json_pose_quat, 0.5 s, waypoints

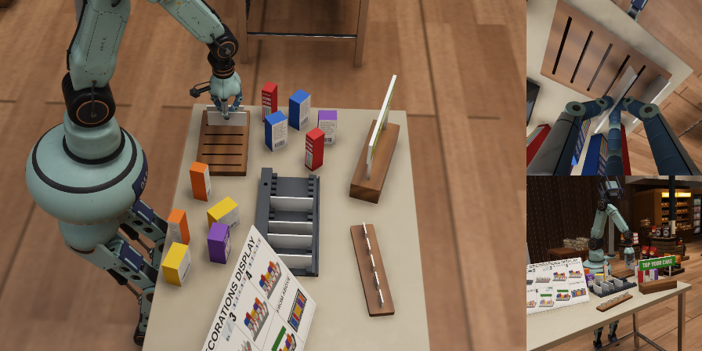R 304 144 102, 0 0 -100, -5 100 0, 1, tips 0 -10 146, 5 5 146, -7 5 145. Base. Camera 537 -1206 1389, -7 65 -75, 100 7 -2
{"arm": {"position": [0.304, 0.144, 0.102], "rotation": [0.001, 0.024, -1.000, -0.001], "gripper": 0.001, "thumb": [0.000, -0.010, 0.146], "index": [0.005, 0.005, 0.146], "middle": [-0.007, 0.005, 0.145]}, "base": [0.000, 0.000, 0.000]}

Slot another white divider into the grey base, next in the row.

{"arm": {"position": [0.386, 0.005, 0.103], "rotation": [0.001, 0.014, -1.000, 0.003], "gripper": 0.000, "thumb": [0.000, 0.001, 0.141], "index": [-0.006, -0.004, 0.138], "middle": [0.003, -0.002, 0.139]}}
